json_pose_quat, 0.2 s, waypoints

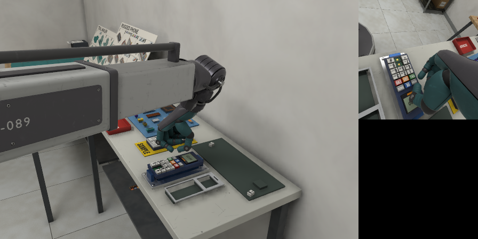R 654 116 51, -1 -25 -97, -37 90 -23, 0, tips 17 35 104, 19 60 104, 6 36 86, -9 31 78, -18 32 70. Base. Camera 176 -379 479, 63 64 -43, 72 -70 1
{"arm": {"position": [0.654, 0.116, 0.051], "rotation": [0.029, 0.185, -0.974, 0.123], "gripper": 0.000, "thumb": [0.017, 0.035, 0.104], "index": [0.019, 0.060, 0.104], "middle": [0.006, 0.036, 0.086], "ring": [-0.009, 0.031, 0.078], "little": [-0.018, 0.032, 0.070]}, "base": [0.000, 0.000, 0.000]}

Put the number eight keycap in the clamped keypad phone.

{"arm": {"position": [0.680, 0.116, 0.052], "rotation": [0.065, -0.093, -0.990, 0.078], "thumb": [0.018, 0.035, 0.105], "index": [0.018, 0.061, 0.104], "middle": [0.006, 0.037, 0.087], "little": [-0.019, 0.032, 0.070]}}
